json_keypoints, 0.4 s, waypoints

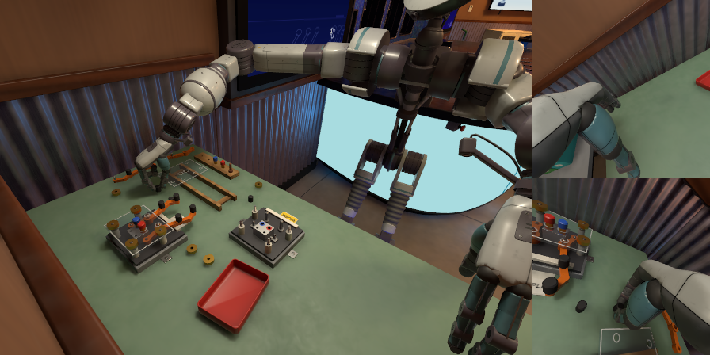R 729 -641 35, 1 1 -100, 87 -50 0, 3, tips 20 40 153, 24 72 155, 9 55 82. L 811 219 241, 0 0 -100, -100 0 0, 119, tips 21 14 152, 30 -130 154, 6 -130 154. Base. Camera 1167 80 600, -70 -43 -56, -55 84 4
{"right": {"points": [728.0, -641.9, 155.5, 718.8, -635.4, 35.5, 738.5, -646.8, 35.5], "thumb": [20.5, 40.2, 153.2], "index": [24.0, 71.9, 155.2], "middle": [9.0, 54.7, 81.5]}, "left": {"points": [810.5, 219.6, 360.6, 741.6, 219.1, 240.3, 880.6, 218.8, 241.0], "thumb": [21.4, 13.5, 151.9], "index": [29.9, -129.6, 153.6], "middle": [5.8, -130.1, 154.5]}, "base": [0.0, 0.0, 0.000]}

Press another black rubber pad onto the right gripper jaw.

{"right": {"points": [748.9, -719.6, 192.2, 740.7, -713.8, 72.2, 758.0, -723.8, 72.2], "thumb": [23.9, 60.5, 147.0], "index": [27.1, 51.9, 147.9], "middle": [9.0, 55.7, 78.9]}, "left": {"points": [810.1, 219.8, 360.9, 741.3, 219.3, 240.6, 880.3, 219.0, 241.3]}}
